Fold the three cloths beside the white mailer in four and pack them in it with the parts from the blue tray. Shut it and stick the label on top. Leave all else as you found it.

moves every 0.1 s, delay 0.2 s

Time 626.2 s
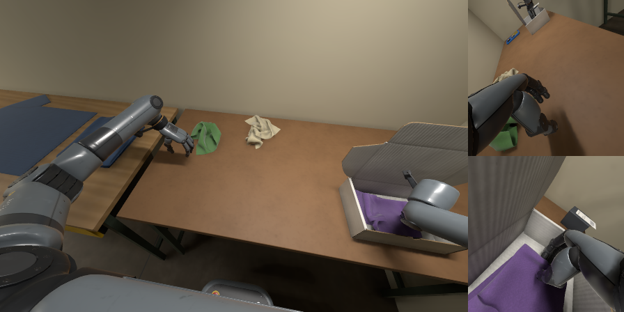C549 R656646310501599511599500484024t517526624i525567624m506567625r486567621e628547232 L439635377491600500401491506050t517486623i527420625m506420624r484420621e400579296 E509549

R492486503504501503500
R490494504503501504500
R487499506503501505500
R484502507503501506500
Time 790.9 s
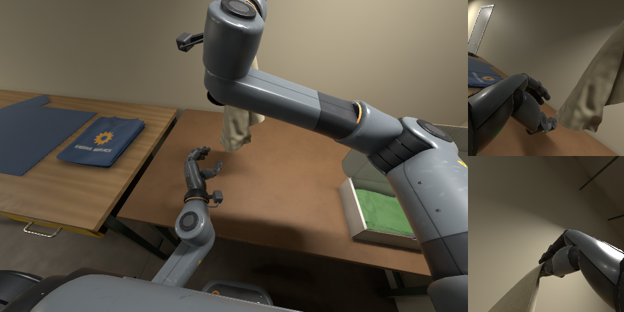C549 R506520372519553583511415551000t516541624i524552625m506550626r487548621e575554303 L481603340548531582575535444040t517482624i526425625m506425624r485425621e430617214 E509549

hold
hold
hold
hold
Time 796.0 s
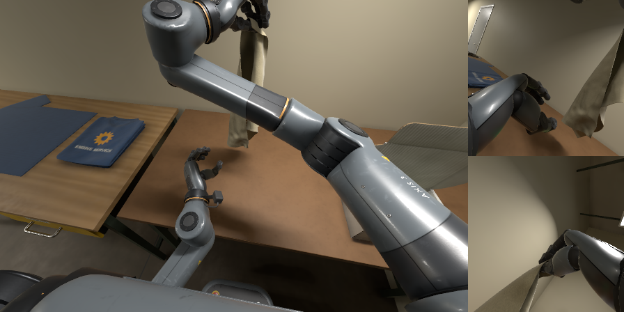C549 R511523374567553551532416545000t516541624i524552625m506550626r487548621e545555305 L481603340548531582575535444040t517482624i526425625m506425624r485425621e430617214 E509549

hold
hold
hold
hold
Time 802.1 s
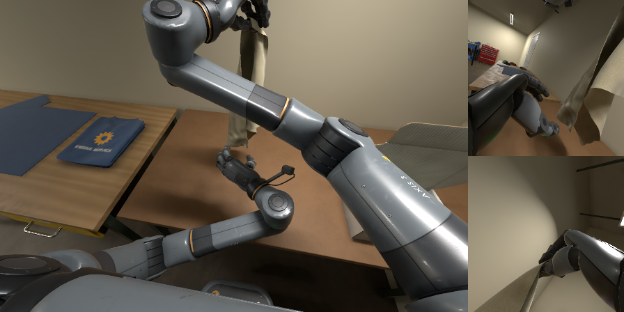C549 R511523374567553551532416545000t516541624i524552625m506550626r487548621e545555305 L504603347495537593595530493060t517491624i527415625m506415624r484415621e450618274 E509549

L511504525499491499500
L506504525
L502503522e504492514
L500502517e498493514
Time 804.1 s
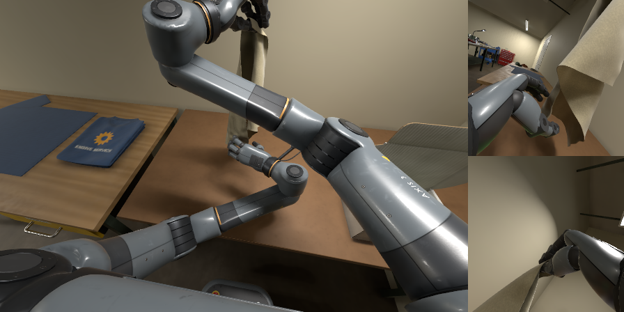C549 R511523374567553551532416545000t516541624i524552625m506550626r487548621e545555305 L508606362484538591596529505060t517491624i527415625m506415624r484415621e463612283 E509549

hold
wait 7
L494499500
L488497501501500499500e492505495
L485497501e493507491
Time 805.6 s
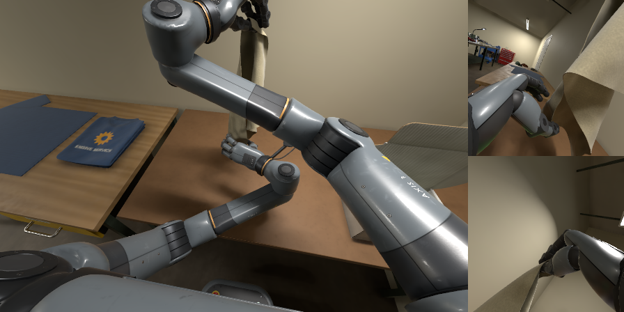C549 R511523374567553551532416545000t516541624i524552625m506550626r487548621e545555305 L502604363485538591596528505060t517491624i527415625m506415624r484415621e459614280 E509549

hold
hold
hold
Lt500496500i500502500m500503500r500503500
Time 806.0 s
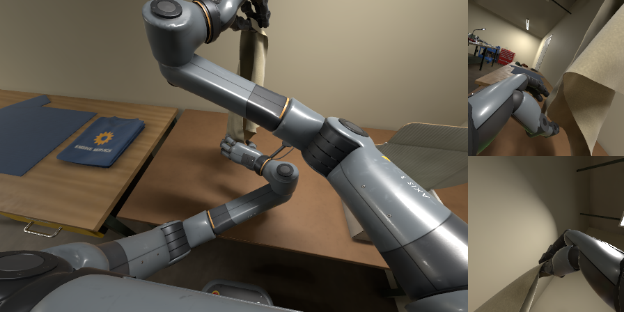C549 R511523374567553551532416545000t516541624i524552625m506550626r487548621e545555305 L502604363484537591596528505060t517491624i527415625m506415624r484415621e459614280 E509549

L502500500t500494500i500504500m500505500r500505500
L503500499m500505500r500505500
L502501499t500496500i500504500m500505500r500505500e505501496
L502501499t500496500i500505500m500505500r500505500e505501495
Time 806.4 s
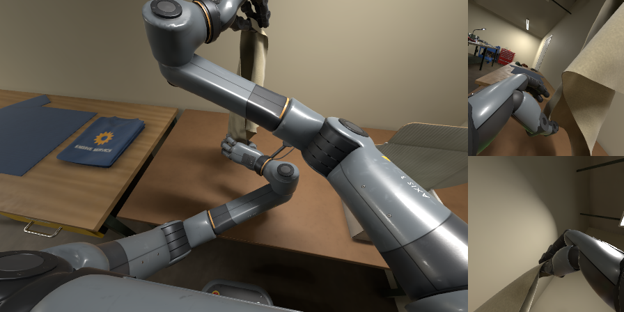C549 R511523374567553551532416545000t516541624i524552625m506550626r487548621e545555305 L503604363484537591596528505050t517486624i527419625m506420624r484420621e459614280 E509549

L502500499i500505500m500505500r500505500
L502500499500499500500t500496500i499506500m500505500r500505500
L502501499t500496500i499506500m500505500r500505500e500498505
L502501500t500496500i499506500m500505500r500505500
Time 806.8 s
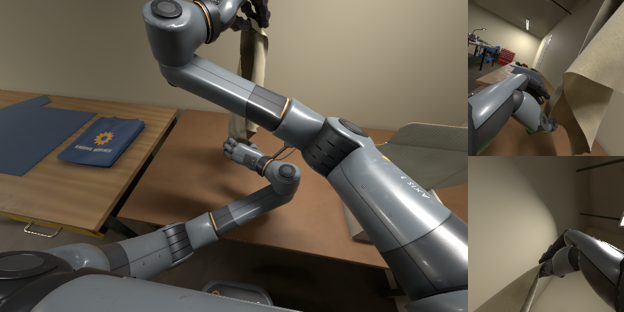C549 R511523374567553551532416545000t516541624i524552625m506550626r487548621e545555305 L504605362484537591596528506039t517482624i526426625m506426624r485426621e461615279 E509549

L502500500t500496500i499506500m500505500r500505500
L502500499t500496500i499506500m500505500r500505500
L502500499t500496500i499506500m500505500r500505500
L502501499t500495500i499507500m500505500r500505500
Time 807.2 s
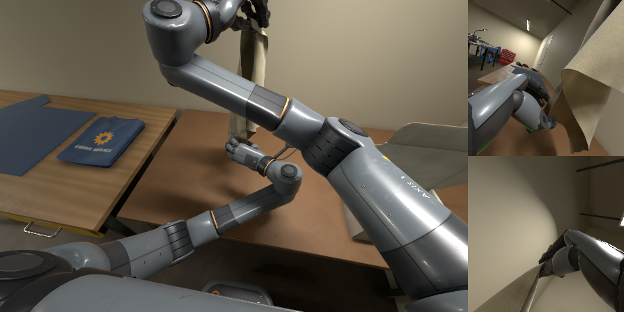C549 R511523374567553551532416545000t516541624i524552625m506550626r487548621e545555305 L504605362484537591596528506028t517477624i525433625m506433624r486432621e461614280 E509549

L502501499t500495500i499507500m500505500r500505500e499498504
L502501499t500495500i499507499m500505500r500505500e499498505
L502500500500500501500t500495500i499507499m500505500r500505500
L503500499t500495500i499506500m500505500r500505500
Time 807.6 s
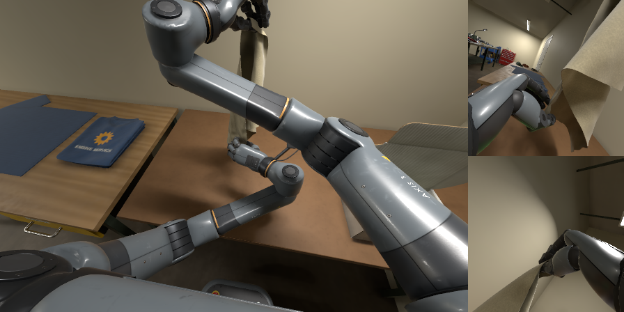C549 R511523374567553551532416545000t516541624i524552625m506550626r487548621e545555305 L505605362484537591596528506016t517472624i525441625m506438625r486438621e461613281 E509549

L503500499t500495500i500505500m500505500r500505500
L502500499t500494500i499505500m500505500r500505500
L502500499t500494500i499506499m500505500r500505500e499498504
Lt500494500m500505500r500505500e498498505
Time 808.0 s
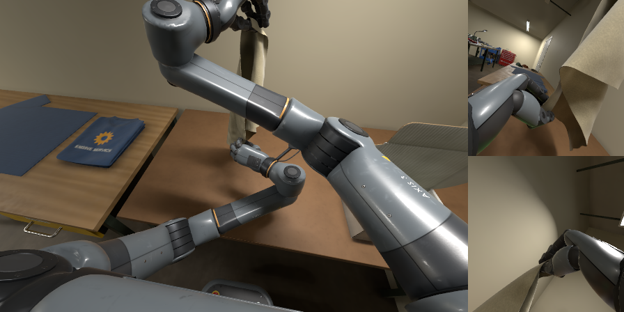C549 R511523374567553551532416545000t516541624i524552625m506550626r487548621e545555305 L506605362483537591596529506004t517466624i524447625m506444625r487444621e462613281 E509549

Lt500494500m500505500r500505500
Lt500492499m500505500r500505500
L500500500r500504500
Lt501490497i499506498m500503498
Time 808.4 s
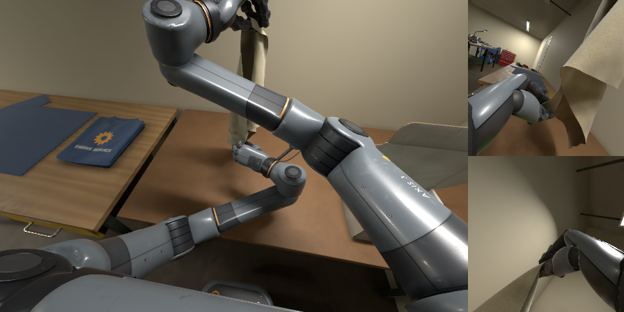C549 R511523374567553551532416545000t516541624i524552625m506550626r487548621e545555305 L507605362483537591596529506000t517463625i524448625m506450626r487451621e461612282 E509549

Lt501484494i499510496m500505497
Lt502479492i499513495m500506496
Lm500506497
hold
hold
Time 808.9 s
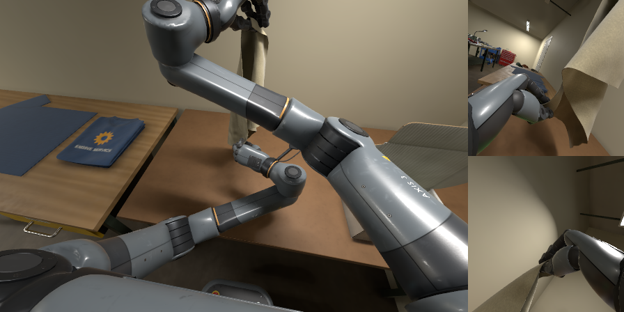C549 R511523374567553551532416545000t516541624i524552625m506550626r487548621e545555305 L507606362483537591596529506000t516462624i524449625m506450625r487452621e461612282 E509549

hold
hold
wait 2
R505501499500498500500 L496500500500503502500e493505494
R510503498500496501500 L490500501500507504500e483509489
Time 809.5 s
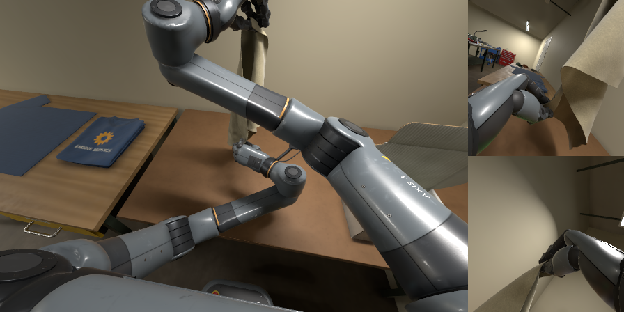C549 R511523374567553551532416545000t516541624i524552625m506550626r487548621e545555305 L507606362483537591596529506000t516462624i524449625m506450625r487452621e461612282 E509549

R515506497501493501500 L484499502499511506500e469510491
R519508496501491501500 L481498503499515508500
R521510496500491502500 L480498504499516509500e454506492
R520510496500491502500 L480498504500516509500e458505486
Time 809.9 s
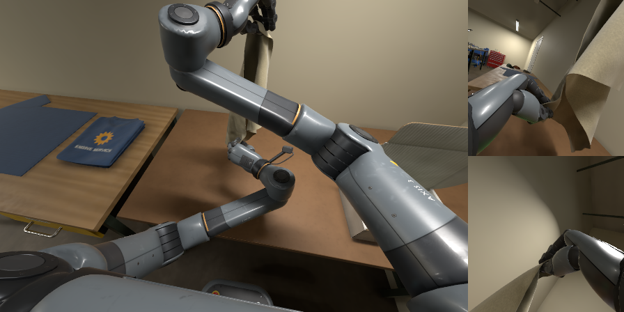C549 R518526373560554559528417548000t516541624i524552625m506550626r487548621e555561305 L500605363497538593591539487000t516462624i524449625m506450625r487452621e449616279 E509549

R519511496501490502500 L481497504500516510500e458502486
R520512496501490502500 L481497504500516510500e455497491
R519512496501491502500 L482496504500516509500e454491495
R518512497500491502500 L482496504499516509500e454487496
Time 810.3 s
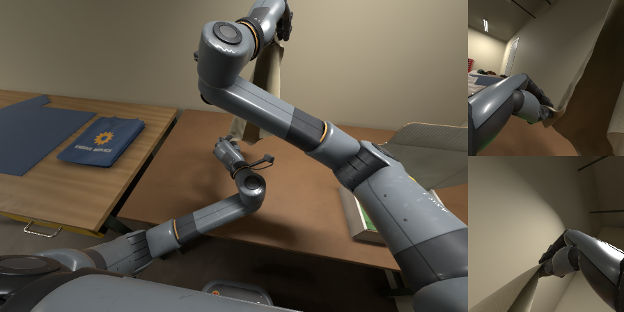C549 R526531372549555568523417551000t516541624i524552625m506550626r487548621e568569302 L492604365513539591579551466000t516462624i524449625m506450625r487452621e431617274 E509549

R516513497500491502500 L483496504499515510500
R516513497500492502500 L484495504499514512500
R516513497499493502500 L486495505500512513500
R515514497498493502500 L486494505500511514500
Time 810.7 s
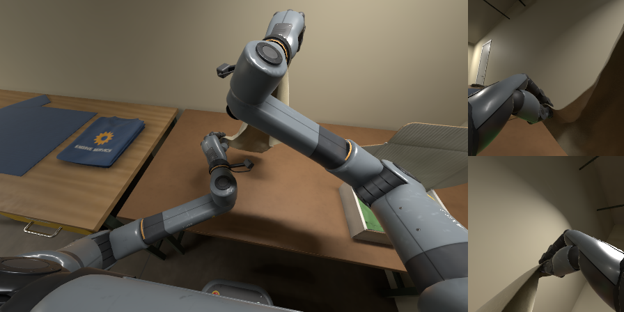C549 R533537371538557573519418554000t516541624i524552625m506550626r487548621e579577295 L486602366526544586560562450000t516462624i524449625m506450625r487452621e412610272 E509549

R514515498498493502500 L486494505499511515500
R514515498498493502500 L487493505499511515500
R514516498498494502500 L487493505500510515500e472471503
R514517498498494502500 L488492505500510515500
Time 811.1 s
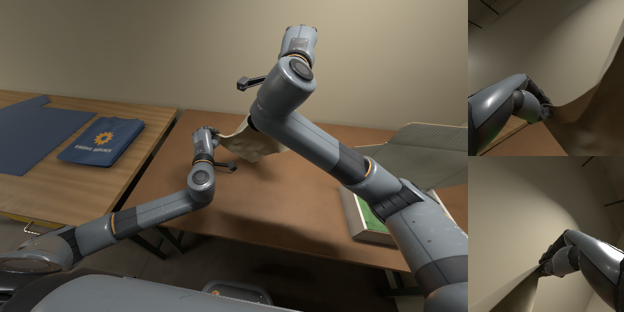C549 R538543370528560575515420558000t516541624i524552625m506550626r487548621e588583288 L480600368529551581536572441000t516462624i524449625m506450625r487452621e399600272 E509549

R514518498497493502500e520509479 L489491506499511515500
R513518498497493502500e520508478 L489490507499511515500
R512519498498494502500e517509478 L489489507500511515500
R511520499498494502500 L490488507499511515500
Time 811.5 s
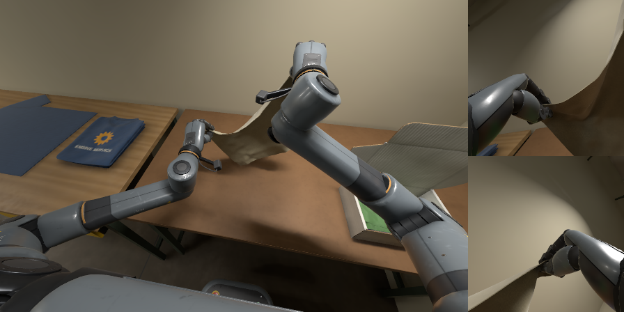C549 R544551369519564575512423563000t516541624i524552625m506550626r487548621e596588279 L475596371529559576509577437000t516462624i524449625m506450625r487452621e388586273 E509549

R511522499498493502500 L491487508499511515500
R511523499497493502500 L492486508499510515500
R510524499495493502500 L493485509496507512500
R510525501492494502500 L495481512493503509500
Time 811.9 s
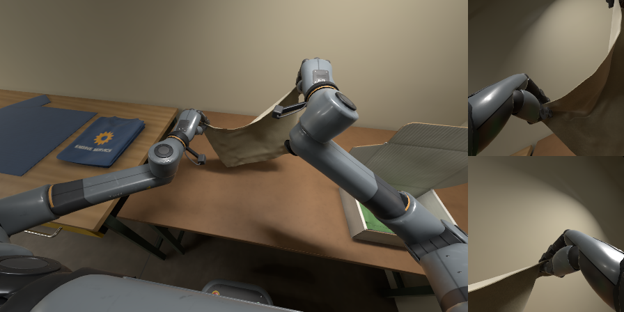C549 R548561369510567573508426567000t516541624i524552625m506550626r487548621e602592269 L471591374526566570483575436000t516462624i524449625m506450625r487452621e381571274 E509549

R509528504490494501500e512496487 L496477515490499506500
R508529506488494501500 L496474518489497505500
R506526506490495501500 L498476516490497504500
R505519504493496500500 L499481511493497503500
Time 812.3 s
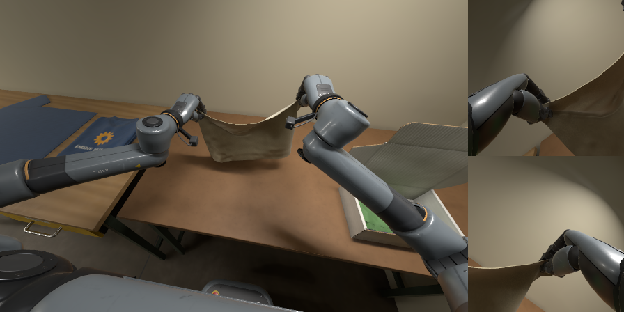C549 R551572370503576564503436576000t516541624i524552625m506550626r487548621e607591263 L470582380520576562477565427000t516462624i524449625m506450625r487452621e381558280 E509549

R502510502496498500500 L499490505496498501500
hold
hold
hold
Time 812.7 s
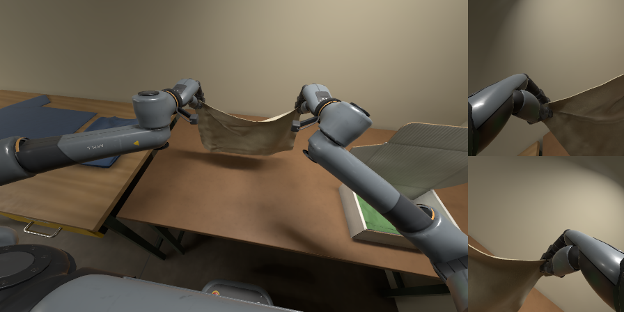C549 R552578371500581559500441581000t516541624i524552625m506550626r487548621e608590262 L469577383516581556478559422000t516461624i524449625m506450625r487452621e382553283 E509549

hold
hold
hold
hold
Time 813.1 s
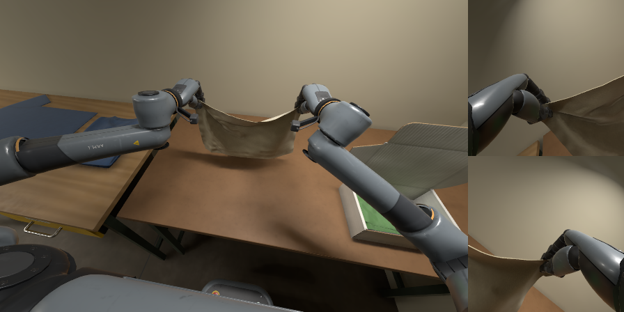C549 R552577371501581559500441581000t516541624i524552625m506550626r487548621e608590262 L469577383516581557478559422000t516461624i524449625m506450625r487452621e382553283 E509549

hold
hold
hold
hold
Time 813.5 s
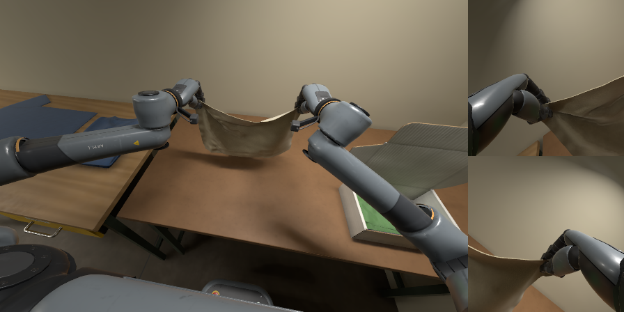C549 R552577371501581559500441581000t516541624i524552625m506550626r487548621e608590262 L469577383516581557478559422000t516461624i524449625m506450625r487452621e382553283 E509549

hold
hold
hold
hold
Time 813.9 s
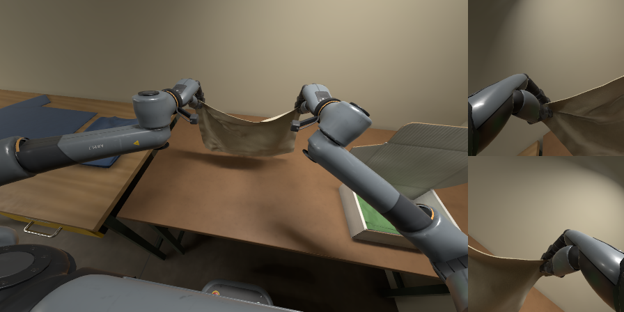C549 R552577371501581559500441581000t516541624i524552625m506550626r487548621e608590262 L469577383516581557478559422000t516461624i524449625m506450625r487452621e382553283 E509549

hold
hold
hold
hold
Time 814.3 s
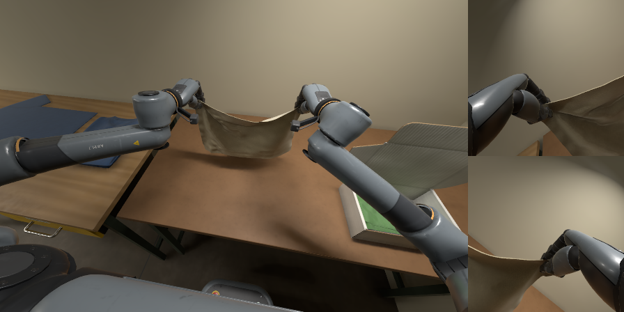C549 R552577371501581559500441581000t516541624i524552625m506550626r487548621e608590262 L469577383516581557478559422000t516461624i524449625m506450625r487452621e382553283 E509549

hold
hold
hold
hold
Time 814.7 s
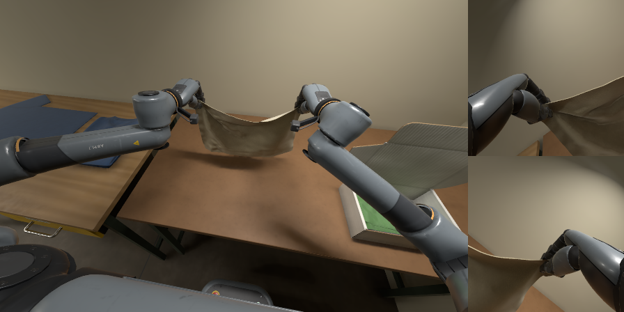C549 R552577371501581559500441581000t516541624i524552625m506550626r487548621e608590262 L469577383516581557478559422000t516461624i524449625m506450625r487452621e382553283 E509549

R502505502499500500500 L499505503499499501500
R505510504498501500500 L497510505498499501500e503501505
R506516506496502500500 L496516507497498501500e503502505
R506520505496502500500 L495520506496497501500
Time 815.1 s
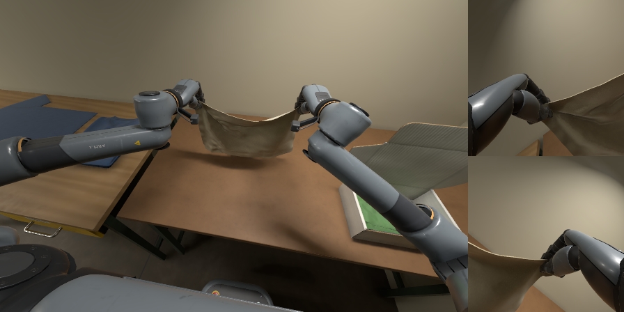C549 R553580372501582558501442582000t516541624i524552625m506550626r487548621e608591262 L469580384515582556478558421000t516461624i524449625m506450625r487452621e383554284 E509549

R505521503496502500500 L496522503496497501500
R502520499497502501500 L498520499498498501500
R500519493 L499519492499499501500
R498519487 L498519487
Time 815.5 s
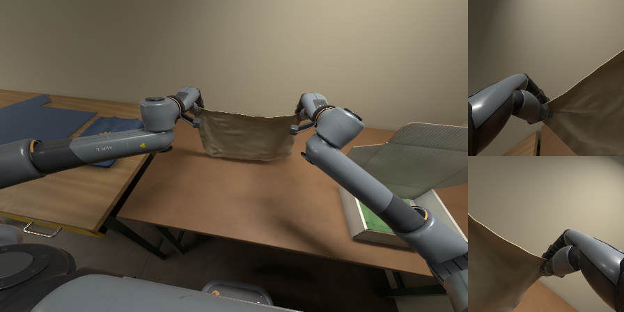C549 R555589372502585553504447585000t516541624i524552625m506550626r487548621e607593261 L467589385512585552481553418000t516461624i524449625m506450625r487452621e384556285 E509549

R497518482e503506483 L497517483
R497517480 L497516480
R497516480 L497516480
R497515481499500499500 L497515481499500500500
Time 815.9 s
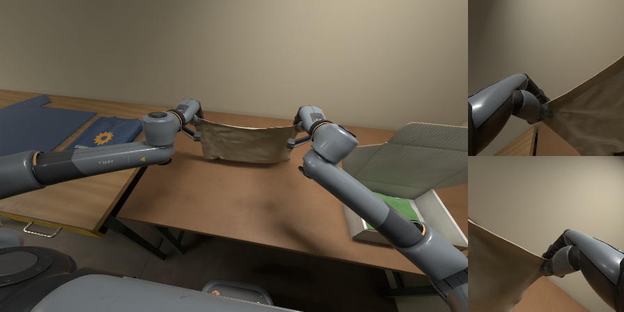C549 R554597365502585553504447585000t516541624i524552625m506550626r487548621e608596254 L466597377511585552481553418000t516461624i524449625m506450625r487452621e382559281 E509549

R498514482 L497514481
R498513481499500500500 L497513481499500500500
R497513480 L497512480
R496513480498500500500 L497511479499500500500e495494490
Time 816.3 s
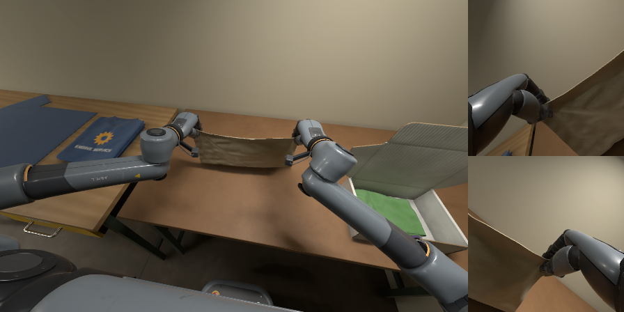C549 R553603356503585552504448585000t516541624i524552625m506550626r487548621e608599246 L465603369511585551481552417000t516461624i524449625m506450625r487452621e380559276 E509549

R497512479 L497511479498500500500
R497512479499500500500 L497512480
R497512480499500500500e502501483 L497513480
R497512481498500500500e503499484 L497512480498500501500
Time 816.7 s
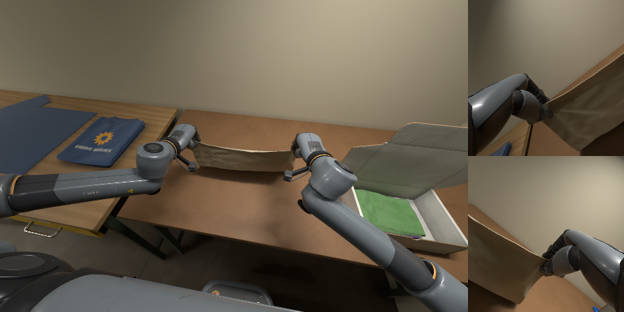C549 R551608349503586551504449586000t516541624i524552625m506550626r487548621e608601238 L463608361511586550481551416000t516461624i524449625m506450625r487452621e378557272 E509549

R497513481496500500500e502499486 L497512480496500501500
R497513481494500501500e502499488 L498512481495500501500
R497512481494500501500e502498490 L498512481494500501500
R497513481493500500500 L497513481493500502500
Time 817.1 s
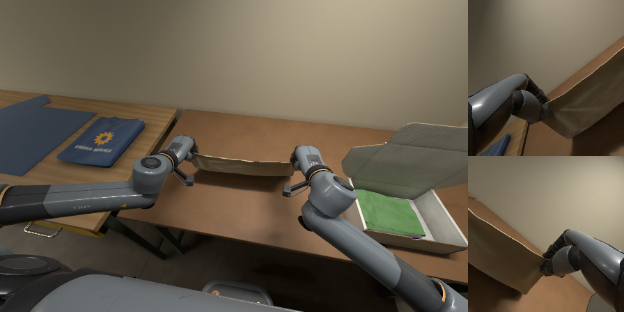C549 R550613340502589546504454588000t516541624i524552625m506550626r487548621e609600232 L462613352510588546480547414000t516461624i524449625m506450625r487452621e376556269 E509549

R498513481493500500500 L497513481493500502500
R498513482493500500500 L497513482493500502500
R498510486494500500500 L498510485495500501500
R498507490496500500500 L499506489496500501500
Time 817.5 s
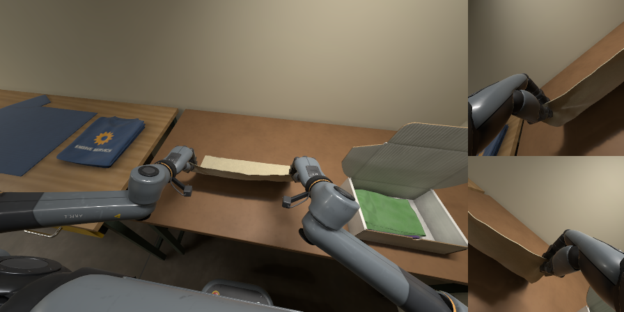C549 R549619332502593537504462593000t516542624i524552625m506550626r487548621e610600228 L461619344508593537479538410000t516461624i524449625m506450625r487452621e376554267 E509549

R499504495 L499503495
L500501499
L500501500
R500500500
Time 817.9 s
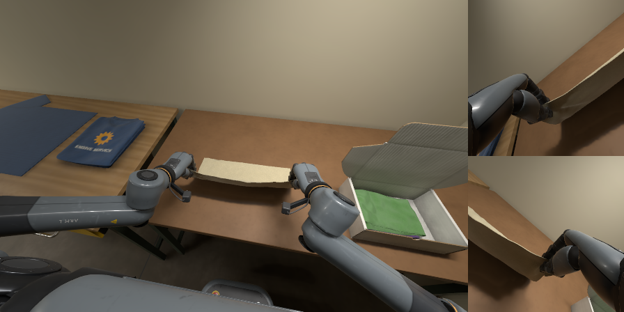C549 R549621329502594534504466594000t516542624i524552625m506550626r487548621e610600226 L461621341507594533479534408000t516461624i524449625m506450625r487452621e375553266 E509549

hold
hold
hold
hold
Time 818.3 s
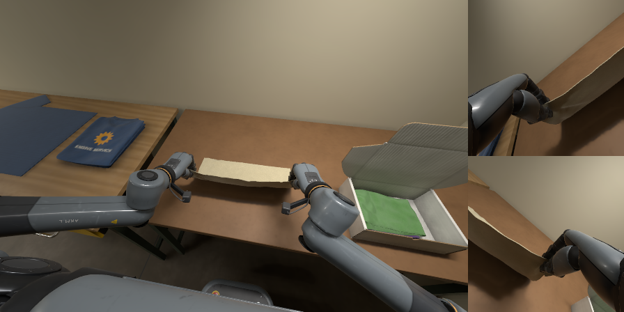C549 R549621329502594534504466594000t516542624i524552625m506550626r487548621e610600226 L461621341507594533479534408000t516461624i524449625m506450625r487452621e375553266 E509549

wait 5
R501501504497500501500 L501501505497500500500
R503503510494500501500 L503503510494500501500
R505505517491500501500 L505505516492500502500
R506506520489500501500 L506507520490500503500
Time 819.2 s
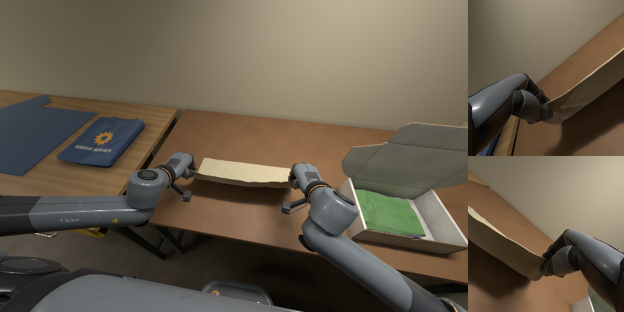C549 R549622330501595531505469595000t516542624i524552625m506550626r487548621e610600230 L461622343507595531479532407000t516461624i524449625m506450625r487452621e376554268 E509549

R505507521488500501500 L506508521488500503500
R505508522488500500500 L505508520488500502500
R504508521488500500500 L504508520488500502500
R503508520488500501500 L504509520488500503500
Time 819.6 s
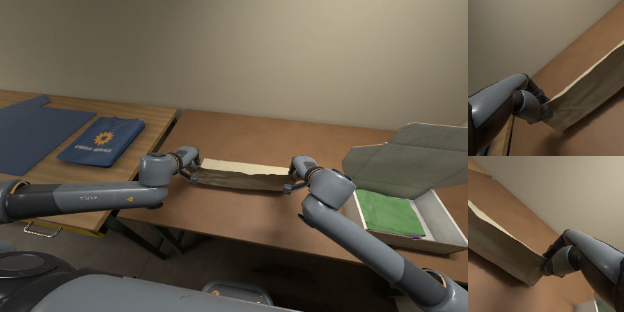C549 R551625338500599515505485599000t516542624i524552625m506551626r487548621e609599241 L463625350503599515478516404000t516461624i524449625m506450625r487452621e380559277 E509549

R503510521488500501500 L504510521488501503500e514503525
R503511521488500501500 L503511520489501503500
R503512520488500501500 L503511520489500503500
R502512519489500501500 L503512519489500503500
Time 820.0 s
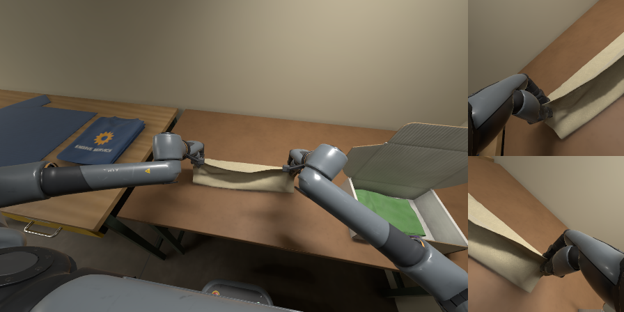C549 R553629346500600497505503600000t516542624i524552626m506551626r487548621e606598254 L464629359500600497477497403000t516461624i524449625m506450625r487452621e386561287 E509549

R502512518489500500500 L503513518489500503500
R503513518489500500500 L503514518489500503500
R502514518489500501500 L503514518489500503500
R502516518489501501500 L503515517490500503500
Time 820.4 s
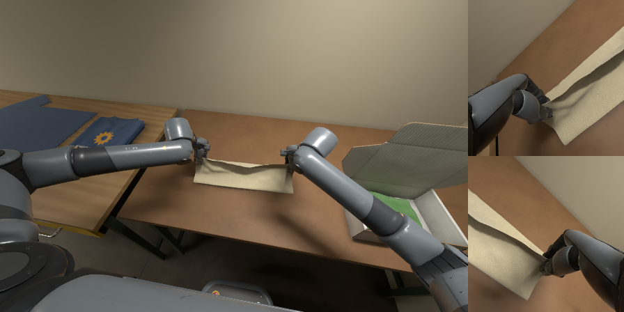C549 R553634354499598479505521598000t516542624i524553626m506551627r487548621e601596266 L466635366496598480478480405000t516461624i524449625m506450625r487452621e394565297 E509549

R502516517489500500500 L503516517490500503500
R502516516490500500500 L502516516490500502500
R502516516490500501500 L502516516490500502500
R502516515491500501500 L502516515491500503500
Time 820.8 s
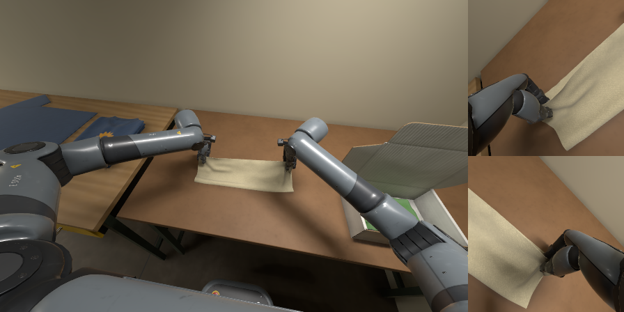C549 R554641361498593463505537593000t516542624i524553626m506551627r487548621e594594276 L467641373492593464479463409000t516461624i524449625m506450625r487452621e404568305 E509549

R502513512493500500500 L502513512493500502500
R502509508495500500500 L502509508495500502500
R500504504 L501504504
R500501501500500500500
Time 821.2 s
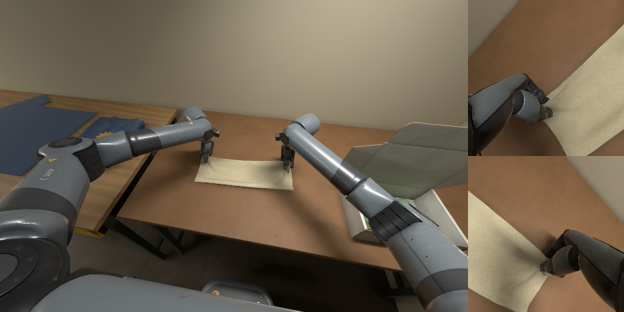C549 R555647366497587451504549587000t516542624i524553626m506551627r487548621e586591284 L467648378489587452480451415000t516461624i524449625m506450625r487452621e415571310 E509549

R500500499
hold
hold
hold
